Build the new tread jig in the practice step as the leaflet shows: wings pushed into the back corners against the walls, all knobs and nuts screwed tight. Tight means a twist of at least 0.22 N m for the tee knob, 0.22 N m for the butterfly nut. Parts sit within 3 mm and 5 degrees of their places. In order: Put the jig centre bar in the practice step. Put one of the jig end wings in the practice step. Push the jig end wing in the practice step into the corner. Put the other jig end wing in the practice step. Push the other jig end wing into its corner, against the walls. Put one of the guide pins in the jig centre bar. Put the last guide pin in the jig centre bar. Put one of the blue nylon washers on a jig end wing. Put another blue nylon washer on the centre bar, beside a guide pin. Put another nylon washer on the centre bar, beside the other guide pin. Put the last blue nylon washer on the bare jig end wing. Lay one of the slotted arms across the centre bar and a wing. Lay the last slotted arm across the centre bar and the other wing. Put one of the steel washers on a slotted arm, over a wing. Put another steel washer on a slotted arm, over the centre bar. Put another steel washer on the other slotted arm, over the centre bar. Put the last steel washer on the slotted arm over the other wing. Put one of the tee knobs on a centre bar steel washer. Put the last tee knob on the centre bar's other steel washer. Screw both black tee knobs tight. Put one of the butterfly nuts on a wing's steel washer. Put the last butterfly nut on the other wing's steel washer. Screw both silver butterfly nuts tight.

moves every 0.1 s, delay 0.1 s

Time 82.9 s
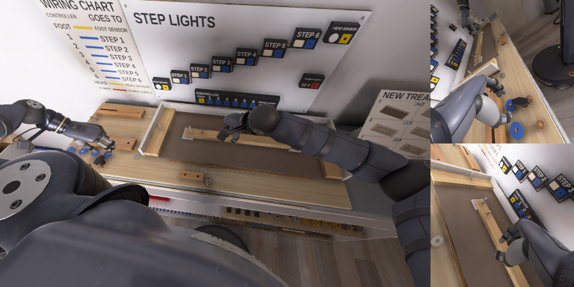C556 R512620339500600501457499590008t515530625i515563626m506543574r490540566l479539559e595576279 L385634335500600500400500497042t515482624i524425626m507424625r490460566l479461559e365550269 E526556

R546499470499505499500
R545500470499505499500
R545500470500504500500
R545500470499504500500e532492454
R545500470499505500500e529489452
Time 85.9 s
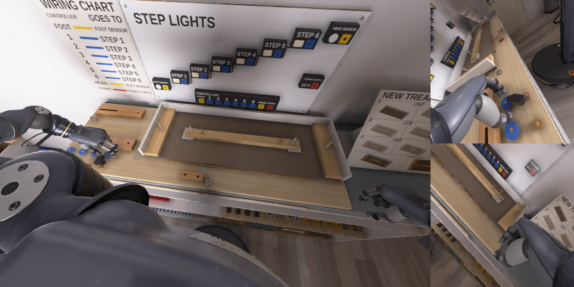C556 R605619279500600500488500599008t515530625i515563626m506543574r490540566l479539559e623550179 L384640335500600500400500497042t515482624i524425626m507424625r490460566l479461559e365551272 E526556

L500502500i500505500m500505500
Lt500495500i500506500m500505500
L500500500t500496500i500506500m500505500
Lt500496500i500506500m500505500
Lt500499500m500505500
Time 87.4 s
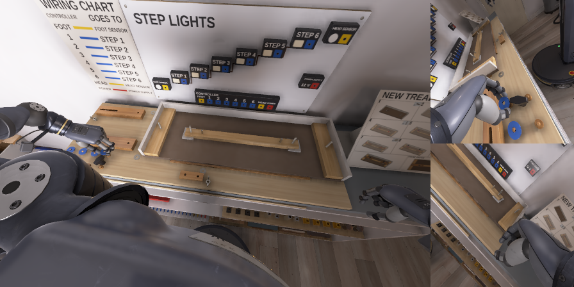C556 R605619279500600500488500599008t515530625i515563626m506543574r490540566l479539559e623550179 L384636335500600500400500497023t515473624i524435625m506433625r490460560l479460554e365550270 E526556

L500500501
L500498501r500499498l500499499
L500490500
L500480499
L500468499r499499499l500499499
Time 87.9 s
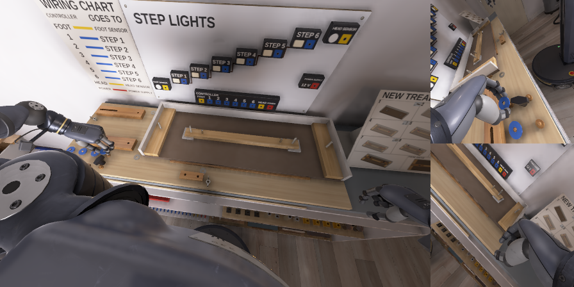C556 R605619279500600500488500599008t515530625i515563626m506543574r490540566l479539559e623550179 L384634335500600500400500497023t515473624i524435625m506433625r490459557l479459552e365550269 E526556

L500462499
L500464500
L500469500
L500477500
L500484501
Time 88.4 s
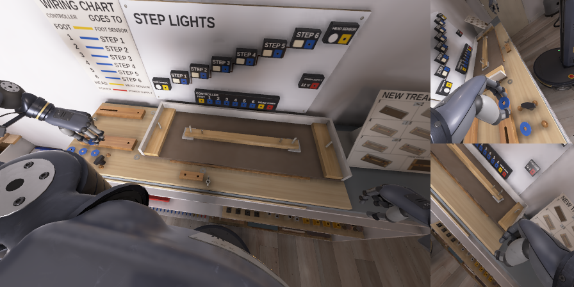C556 R605619279500600500488500599008t515530625i515563626m506543574r490540566l479539559e623550179 L384616335500600500400500497023t515473624i524435625m506433625r490458556l478458551e365546264 E526556

L500491501
hold
hold
hold
B500500496
B500500483
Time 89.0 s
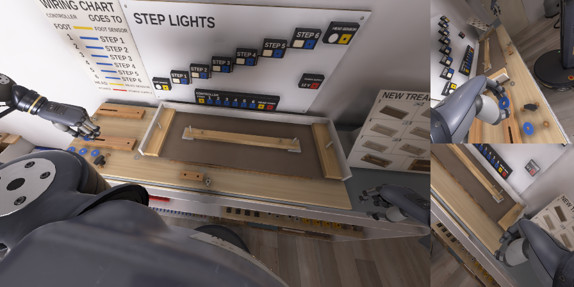C556 R605619279500600500488500599008t515530625i515563626m506543574r490540566l479539559e623550179 L384612335500600500400500497023t515473624i524435625m506433625r490458556l478458551e365545263 E526556

B500500464
R501500499 L502499501 B500500448
B500500439
B500500437
R500500499 L501500500 B500500441
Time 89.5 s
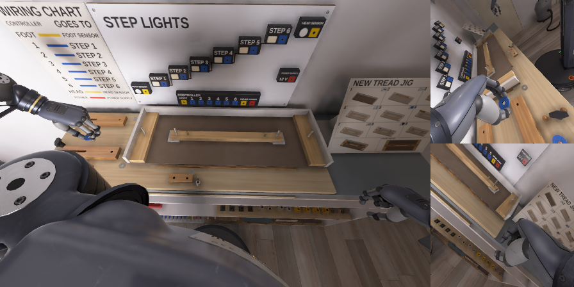C556 R605619278500600500488500599008t515530625i515563626m506543574r490540566l479539559e623550179 L384612335500600500400500497023t515473624i524435625m506433625r490458556l478458551e365545263 E526556

B500500451
L499500499 B500500466
R499500501 B500500484
R499500502 L498500499
L498501499
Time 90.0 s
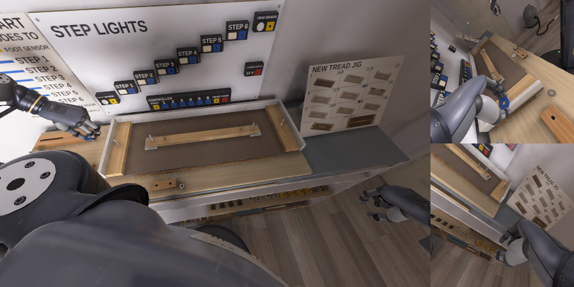C556 R605619278500600500488500599008t515530625i515563626m506543574r490540566l479539559e623549179 L384612335500600500400500497023t515473624i524435625m506433625r490458556l478458551e365545263 E526556

hold
hold
hold
L504496500500499500500
L509493501500498500500
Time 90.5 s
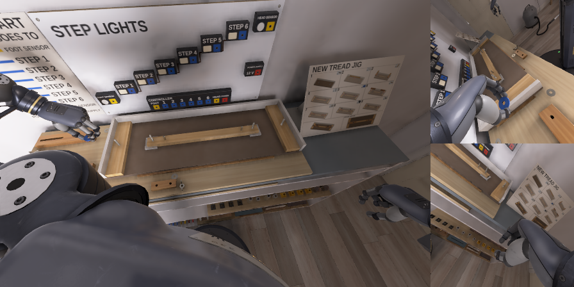C556 R605619279500600500488500599008t515530625i515563626m506543574r490540566l479539559e623550179 L384612335500600500400500497023t515473624i524435625m506433625r490458556l478458551e365545263 E526556

L519494504500495500500
L530498506500492500500
L541500508500489500500
L549500509500487500500
L553499509500486500500
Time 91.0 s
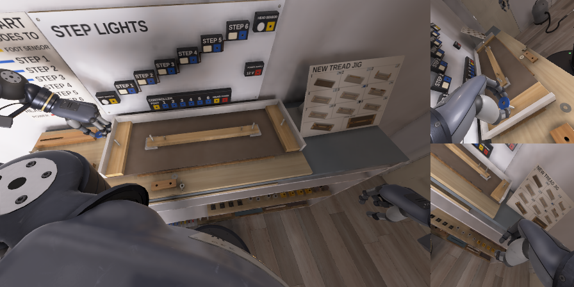C556 R605619279500600500488500599008t515530625i515563626m506543574r490540566l479539559e624550179 L397610338500600500401500485023t515473624i524435625m506433625r490458556l478458551e365544262 E526556

L553500509500486500500
L554500510501486499500
L554500510501486499500
L553500510500486500500
L553500510500486500500
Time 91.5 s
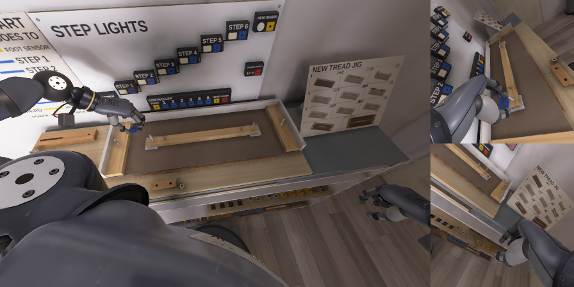C556 R605619279500600500488500599008t515530625i515563626m506543574r490540566l479539559e624550180 L425610343500600500408500460023t515473624i524435625m506433625r490458556l478458551e366541270 E526556

L554500511501486499500e506507538
L554500510501486499500e508513541
L554499510500486500500e512519548
L553500510500486500500
L553499511501485499500
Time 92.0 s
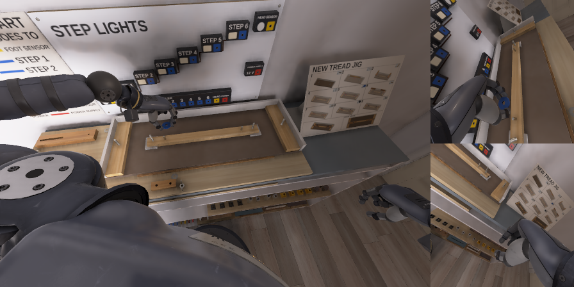C556 R605619279500600500488500599008t515530625i515563626m506543574r490540566l479539559e624550180 L454610348499600499421499438023t515473624i524435625m506433625r490458556l478458551e370545292 E526556

L553500510501485499500
L554499510501485500500
L553499511500485500500
L553499511500486500500
L553500510500486500500e558518545
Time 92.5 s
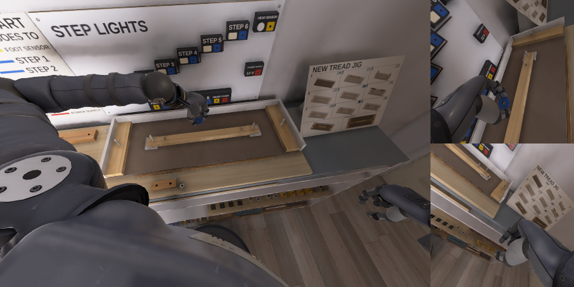C556 R605619279500600500488500599008t515530625i515563626m506543574r490540566l479539559e624550179 L483610354500600500441500420023t515473624i524435625m506433625r490458556l478458551e388559321 E526556

L553500509500486500500
L553500509501486500500
L553501509501486500500
L554501510500486500500
L553501510500486500500
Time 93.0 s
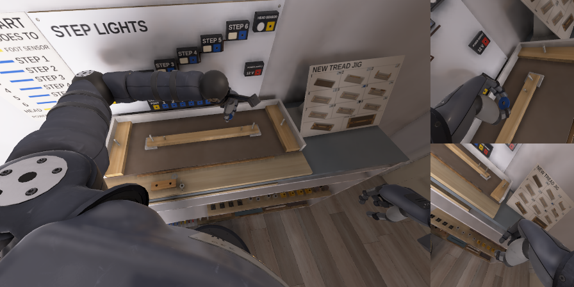C556 R604619279500600500488500599008t515530625i515563626m506543574r490540566l479539559e623550179 L512610360500600500464500407023t515473624i524435625m506433625r490458556l478458551e421567341 E526556

L553502509501486500500e566503508
L553503509501487500500e565500503
L553503510501487500500e565501497
L552505509500486500500e563500492
L552507509500486500500
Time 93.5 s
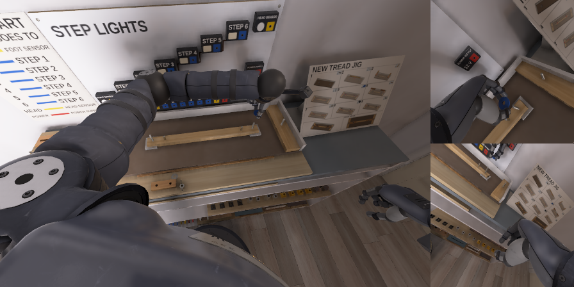C556 R604620279500600500488500599008t515530625i515563626m506543574r490540566l479539559e623550179 L541611365500600500489500401023t515473624i524435625m506433625r490458556l478458551e457570344 E526556

L551510510501487500500
L548513510501488499500
L537516507501490499500e547497477
L526518505501493499500e535495481
L514517504e521496489
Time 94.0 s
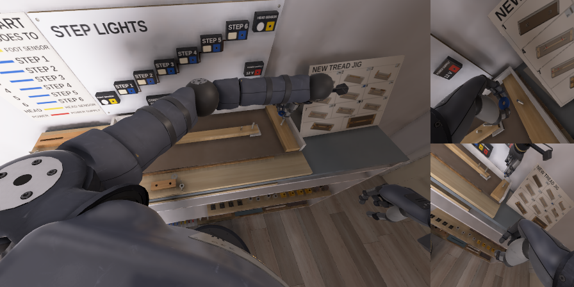C556 R604620279500600500488500599008t515530625i515563626m506543574r490540566l479539559e623550179 L566617369499600500512500401023t515473624i524435625m506433625r490458556l478458551e488569333 E526556

L506514503500499499500e509503493
L501508502e503505497
Le501502500
hold
hold
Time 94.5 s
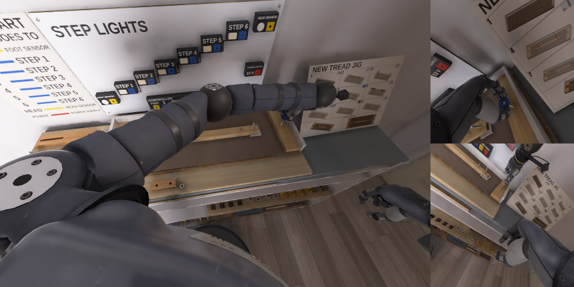C556 R604620279500600500488500599008t515530625i515563626m506543574r490540566l479539559e623550179 L570623371500600500516500401023t515473624i524435625m506433625r490458556l478458551e495569330 E526556

L500502500
L501503500t501488497i499505499m501504499r500499499
L501504500
L500504500
L500504500
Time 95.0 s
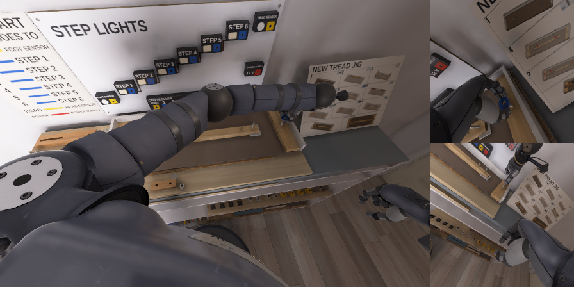C556 R604619279500600500488500599008t515530625i515563626m506543574r490540566l479539559e623550179 L571624371500600500515500401024t515473624i524435625m507433625r490457556l478458551e495569329 E526556

L500503500
L500502500
hold
hold
hold
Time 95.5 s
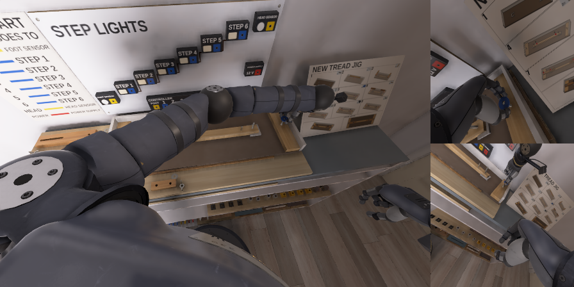C556 R604619279500600500488500599008t515530625i515563626m506543574r490540566l479539559e623550179 L571626371500600500516500401024t515472624i523435625m507433625r490457556l478458551e495570329 E526556

L499506499
L499512499
L500515500
L500514500
L500510500
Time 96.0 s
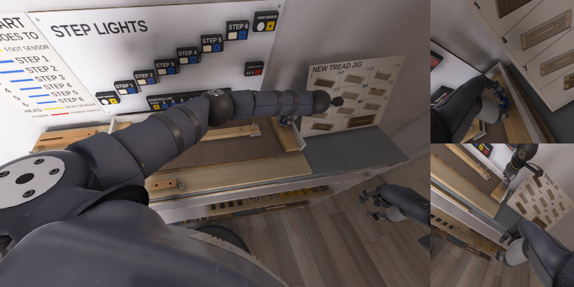C556 R604619279500600500488500599008t515530625i515563626m506543574r490540566l479539559e623550179 L571631370500600500515500401024t515472624i523435625m507433625r490457556l478458551e495572328 E526556

L500505500t501492498i499504499m500504499
Lt500497500i500501500m500501500
Lt500501500i500499500m500499500
Lt500502500i500498500m500498500
Lt500503500i500497500m500497500
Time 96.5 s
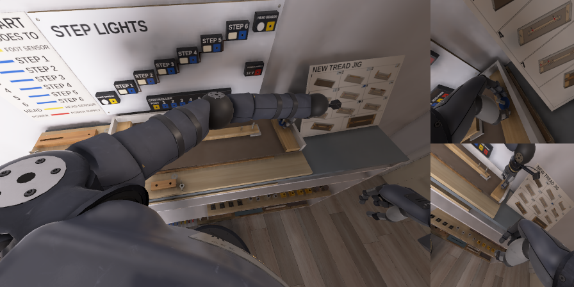C556 R604619279500600500488500599008t515530625i515563626m506543574r490540566l479539559e623550179 L571633370500600500515500401026t515474625i524434626m507432625r490457556l478458551e496573327 E526556

Lt500504500i500496500m500496500
Lt500507500i500492500m500493500r500501504l500501504
Lr500501503l500501503
Lr500502507l501502506
Lm499499500r500501504l500501503
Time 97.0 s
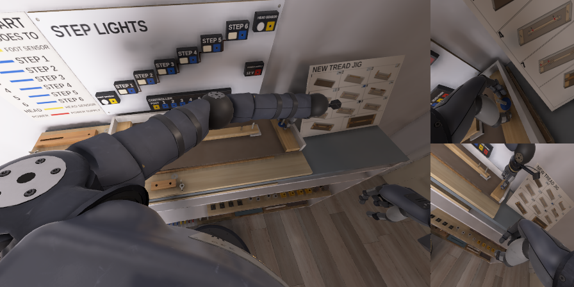C556 R604619279500600500488500599008t515530625i515563626m506543574r490540566l479539559e623550179 L571633370500600500515500401041t515481624i524425626m507425625r490458559l478459554e496573327 E526556

Ll500500503
Lr500500502l500500502
Lr500500502
Lr500500502
Lr500500502l501500501
L500498500
L500489500
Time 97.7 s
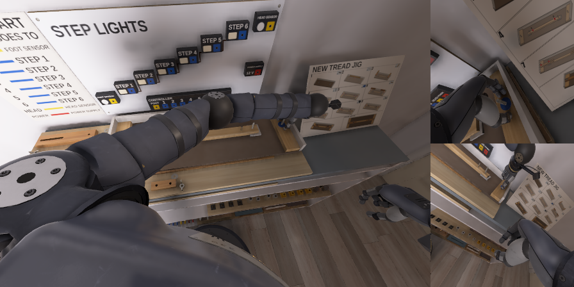C556 R604619279500600500488500599008t515530625i515563626m506543574r490540566l479539559e623550179 L571633370500600500515500401042t515482624i524425626m506424625r490459565l478460559e496573327 E526556

L497479500
L485476499500502500500
L470479497500504500500e462493526
L455486497500506500500e447495530
L446493495500508501500
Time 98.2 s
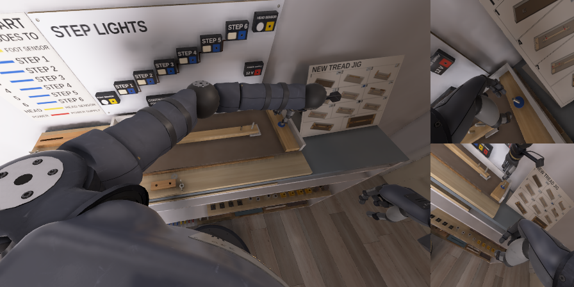C556 R604620279500600500488500599008t515530625i515563626m506543574r490540566l479539559e623550180 L562623370501600501511501401042t515482624i524425626m506424625r490459565l479460559e487570334 E526556

L442497494499508501500
L443498493499508500500
L444499493499508500500
L444499493499508501500e438495505
L443500492499508501500
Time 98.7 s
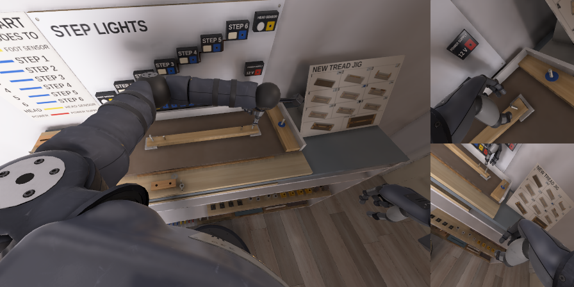C556 R604619279500600500488500599008t515530625i515563626m506543574r490540566l479539559e623550179 L533621366501600501497501400042t515482624i524425626m506424625r490459565l479460559e453571344 E526556

L443500492499508500500
L444500491499508500500
L444500491500508501500
L445500491500509501500e438488479
L445500490499509500500e439484473
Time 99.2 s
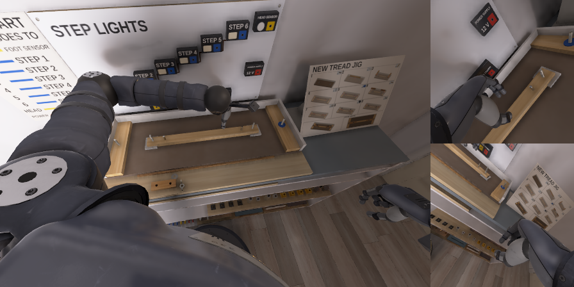C556 R605619279500600500488500599008t515530625i515563626m506543574r490540566l479539559e623550179 L502621362500600501481501402042t515482624i524425626m506424625r490459565l479460559e420568340 E526556

L445500489499508500500e441484467
L445501488500507500500e443484461
L445500488500508500500e447481455
L446500488499508500500
L446500487499508500500
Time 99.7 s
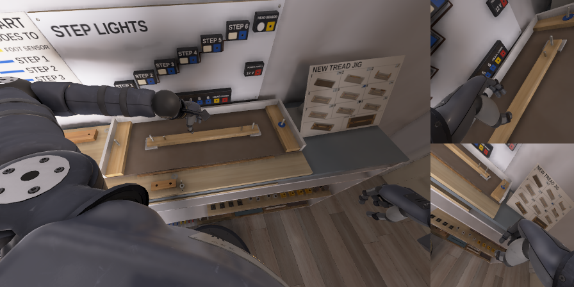C556 R604620279500600500487500599008t515530625i515563626m506543574r490540566l479539559e624550179 L473621356500600500466500406042t515482624i524425626m506424625r490459565l479460559e388559321 E526556

L446500486500508500500
L446500486500508500500
L446500485500508500500
L446500484500508500500e484471441
L447500483499508500500e491470446
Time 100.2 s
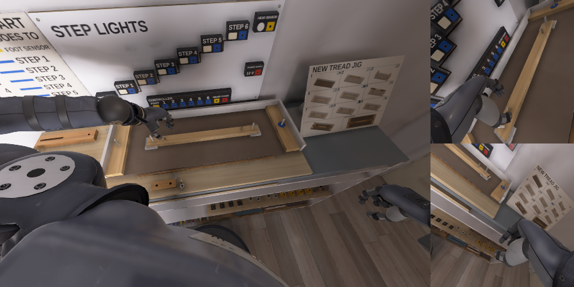C556 R605620279500600500488500599008t515530625i515563626m506543574r490540566l479539559e624550179 L444621348500600500453500412042t515482624i524425626m506424625r490459565l479460559e369544289 E526556

L450500483499508500500
L452500484500508500500
L459500486500507500500e508462480
L466500489500505501500e506479484
L470500490500504501500
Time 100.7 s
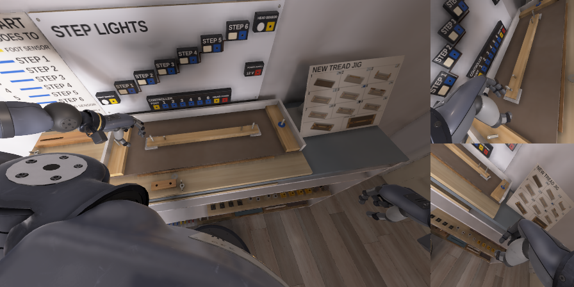C556 R604620279500600500488500599008t515530625i515563626m506543574r490540566l479539559e623550180 L418621339500600500441500419042t515482624i524425626m506424625r490459565l479460559e369525269 E526556

L467499488500505500500
L459499483500507500500
L453500479500508500500
L451501476500509500500
L451501476500509499500
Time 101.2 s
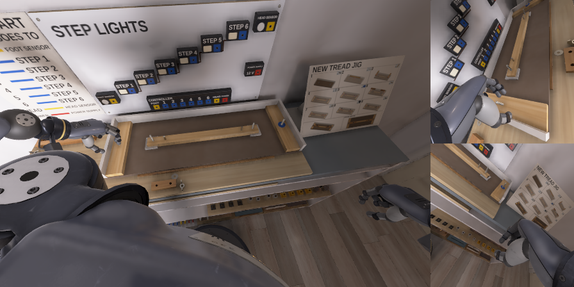C556 R605619279500600500488500599008t515530625i515563626m506543574r490540566l479539559e624550180 L397621331500600500433500426042t515482624i524425626m506424625r490459565l479460559e369534248 E526556

L451501475499509500500
L451502474499508501500
L451503473500508501500
L451504472500508500500
L452505471499508500500
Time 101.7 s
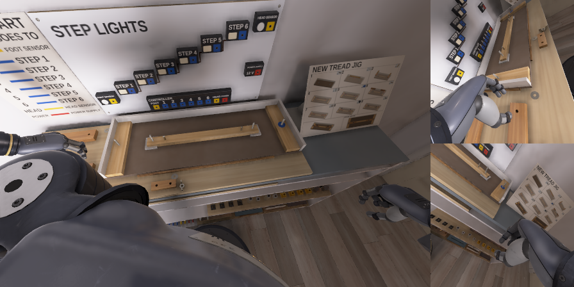C556 R605619279500600500488500599008t515530625i515563626m506543574r490540566l479539559e623550179 L371622316500600501422501437042t515482624i524425626m506424625r490459565l479460559e371545234 E526556

L454507470499508501500
L456510470499508501500
L460514471499508501500e497509508
L468516477499506501500e497508509
L478517484499504501500e497509509
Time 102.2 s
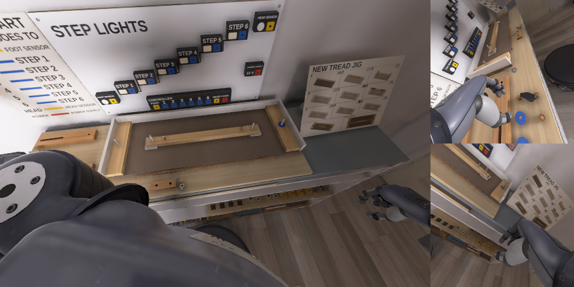C556 R605619279500600500488500599008t515530625i515563626m506543574r490540566l479539559e624550179 L348627300501600500414501449042t515482624i524425626m506424625r490459565l479460559e371551234 E526556

L488517492
L495514497500501501500
L499508499
hold
hold
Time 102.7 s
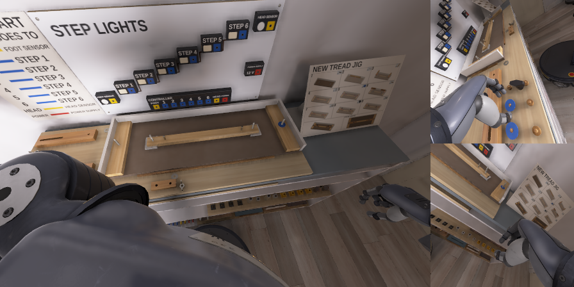C556 R605619279500600500488500599008t515530625i515563626m506543574r490540566l479539559e623550179 L343634297500600500413500451042t515482624i524425626m506424625r490459565l479460559e370556237 E526556

L500504501
L499509502
L499514501
L500515500
L500511500
L500506500t500495500i500505500m500504500
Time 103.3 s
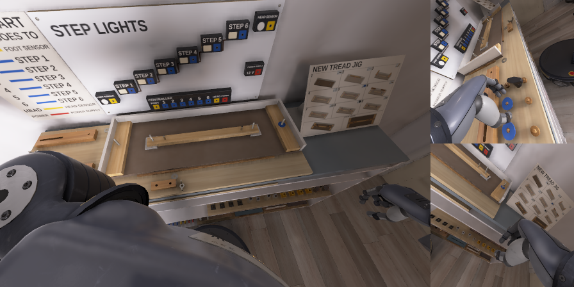C556 R605619279500600500488500599008t515530625i515563626m506543574r490540566l479539559e624550179 L343639297500600500413500451042t515482624i524425626m506424625r490459565l479460559e370559238 E526556

L501504500m500505500
Lt500495500i500505500m500505500
L500501500t500495500i500506500m500505500
Lt500496500i500505500m500505500
Lt500496500i500506500m500505500
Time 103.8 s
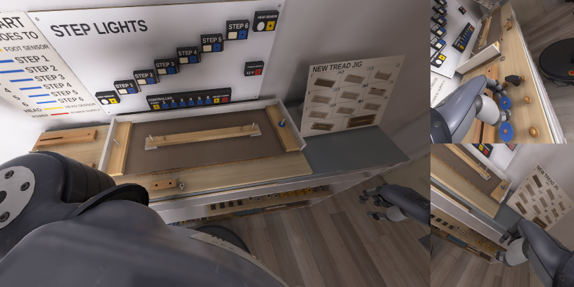C556 R605619279500600500488500599008t515530625i515563626m506543574r490540566l479539559e623550179 L343641297500600500413500451031t515476625i524431626m506430625r490459565l479460559e370560239 E526556

Lt501500500i500501500m500505500
Lm500505500
Lt501494499i500503499m500501499
L500499500t500489498i499506499m500502499r500500498l500500498
L500492500t500492498i500504499m500500499r500500497
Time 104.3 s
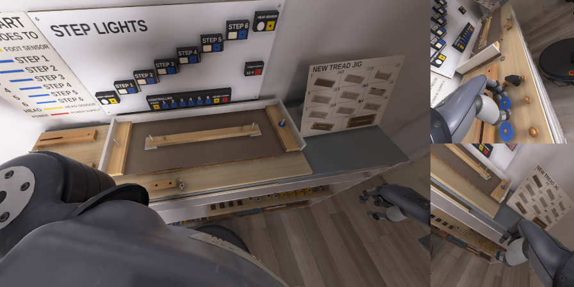C556 R604619279500600500488500599008t515530625i515563626m506543574r490540566l479539559e623550179 L343641297500600500413500451027t515476625i524433626m506435626r490459565l479460559e370560239 E526556

L502484500t500493498m500502499l500500497
L509477502t500492498i499505498m500504498r500500497
L518473505r500500497l501499498e502480489
L531473511i499505499l501499498e503477488
L542475515t501491498r500500497l501499498
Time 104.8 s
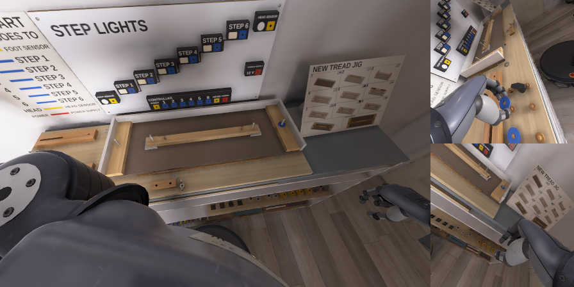C556 R605619279500600500488500599008t515530625i515563626m506543574r490540566l479539559e624550179 L347632298500600500413500451025t515474624i524434625m506434625r490459561l479460556e371554235 E526556

L548481517l500500498
L551486517t501490498i499506499m500504499r500499497l500500498
L552490518500500499500t501489497m500505498l500500498
L552493518t501488497l500499498
L553495519i499506498r500499499
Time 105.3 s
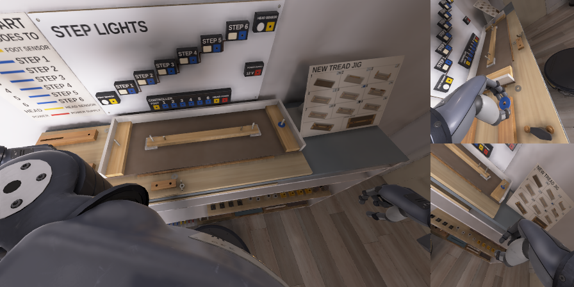C556 R604620279500600500488500599008t515530625i515563626m506543574r490540566l479539559e623550180 L372623307499600500413499451024t515474624i524434626m506434625r490459558l479459552e373545230 E526556

L553497519
L552498518
L552498518r499499499
L552499518
L553500518
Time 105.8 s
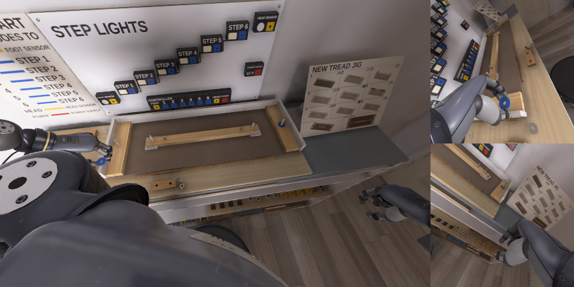C556 R604620279500600500488500599008t515530625i515563626m506543574r490540566l479539559e623550180 L401621317500600500413499451024t515473624i524434625m506434625r490458557l478458551e370541237 E526556

L553500519
L552500519
L552500519
L553500518
L553500518
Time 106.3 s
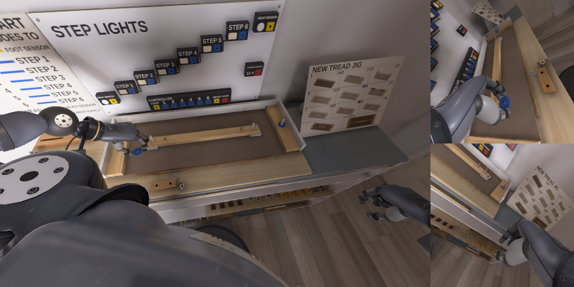C556 R605620279500600500488500599008t515530625i515563626m506543574r490540566l479539559e624550179 L429621328500600500413500452024t515473624i524434625m506434625r490457556l478458551e366536261 E526556

L553499518
L553499518
L552500518
L552500519
L552500519
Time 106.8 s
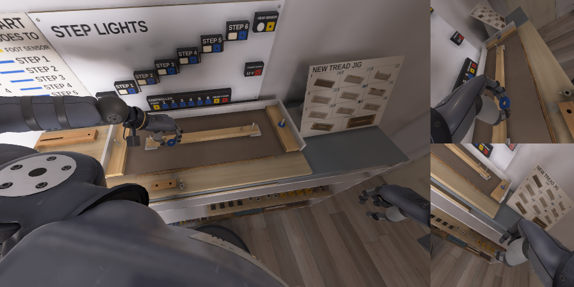C556 R605620279500600500488500599008t515530625i515563626m506543574r490540566l479539559e624550179 L458621337500600500412500452024t515473624i524434625m506434625r490457556l478458551e370545292 E526556

L553499519
L553499518
L553500518
L552500518e544517543
L552499518
